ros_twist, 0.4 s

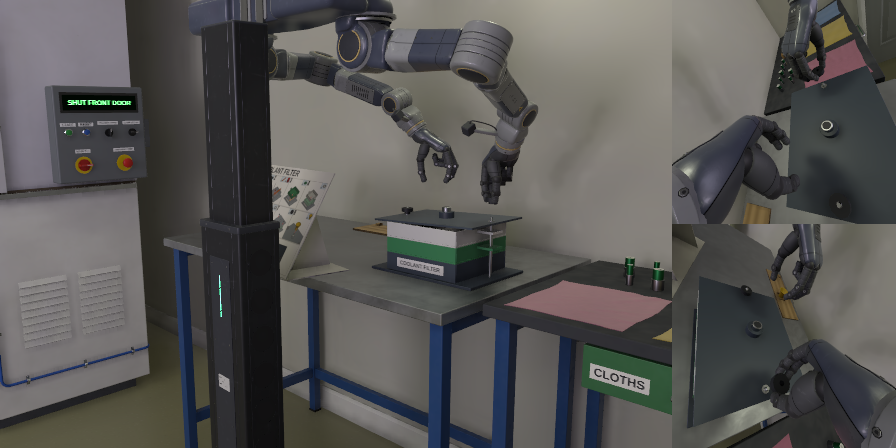R 403 -323 1070, 0 0 -100, 63 77 0, 23, tips 15 25 125, 24 64 126, 6 64 125, -10 43 56, -22 42 51. L 453 -106 1101, 0 0 -100, -47 88 0, 46, tips 15 -16 124, 24 -77 126, 6 -77 125, -10 -40 66, -21 -39 60. Base. Camera -881 -1180 1270, 66 73 -17, 74 -67 -1

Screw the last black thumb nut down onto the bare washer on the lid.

right_twist: {linear: {x: 0.000, y: 0.000, z: 0.000}, angular: {x: 0.00, y: 0.00, z: 0.00}}
right_gripper: {position: 0.008}
right_thumb: {thumb_x: 0.000, thumb_y: 0.000, thumb_z: 0.000}
right_index: {index_x: 0.000, index_y: 0.000, index_z: 0.000}
right_middle: {middle_x: 0.000, middle_y: 0.000, middle_z: 0.000}
right_ring: {ring_x: 0.000, ring_y: 0.000, ring_z: 0.000}
right_little: {little_x: 0.000, little_y: 0.000, little_z: 0.000}
left_twist: {linear: {x: -0.014, y: 0.016, z: -0.012}, angular: {x: 0.01, y: 0.00, z: -0.67}}
left_gripper: {position: 0.047}
left_thumb: {thumb_x: 0.000, thumb_y: 0.000, thumb_z: 0.000}
left_index: {index_x: 0.000, index_y: 0.000, index_z: 0.000}
left_middle: {middle_x: 0.000, middle_y: 0.000, middle_z: 0.000}
left_ring: {ring_x: 0.000, ring_y: 0.000, ring_z: 0.000}
left_little: {little_x: 0.000, little_y: 0.000, little_z: 0.000}
cmd_vel: {linear: {x: 0.000, y: 0.000}, angular: {z: 0.000}}
